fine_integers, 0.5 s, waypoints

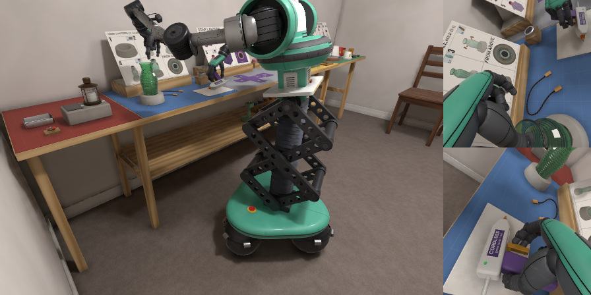R 484 -230 818, -1 0 -100, 47 88 -1, 49, tips 15 15 124, 24 79 125, 6 80 125, -10 42 57, -22 41 52. L 659 92 979, 8 2 -100, -22 98 0, 46, tips 15 -5 123, 15 -89 124, 6 -44 74, -10 -40 66, -22 -39 60. Base. Camera -217 1035 1151, 41 -77 -49, -88 -47 0
48353,-22954,81817,-7541,-30383,96,4916,1501,1536,12417,2366,7942,12526,581,7962,12542,-1042,4206,5699,-2166,4088,5176,65945,9215,97871,-3340,30460,205,4646,1483,-507,12268,1505,-8912,12399,615,-4393,7417,-995,-4010,6611,-2161,-3863,5962,0,0,0

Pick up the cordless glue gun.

47136,-23373,85434,-8431,-26791,-594,3401,1531,2211,12347,2294,7557,12459,581,7578,12424,-1061,4227,5666,-2129,4086,5175,63900,2994,92286,-3035,29472,228,1798,1696,-2535,10600,1693,-6874,10724,617,-4393,7407,-996,-4010,6624,-2123,-3867,5921,-5,1,1
